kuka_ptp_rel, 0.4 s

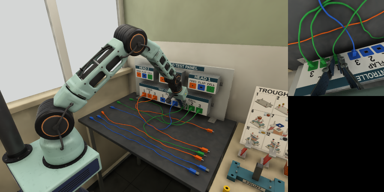R joints 24 47 16 88 -9 13 -9, 734 -128 79, 57 1 -82, 0 100 1, 13. Torso joints 374. Base. Camera -134 -508 570, 71 57 -41, 62 -79 -3

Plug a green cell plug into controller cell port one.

PTP_REL {A1 0.01, A2 -0.33, A3 -0.01, A4 0.48, A5 -0.02, A6 -0.11, A7 -0.04}
GRIP(0.0)
SET_base({forward 0.3, left 0.0, turn_left 0.00})
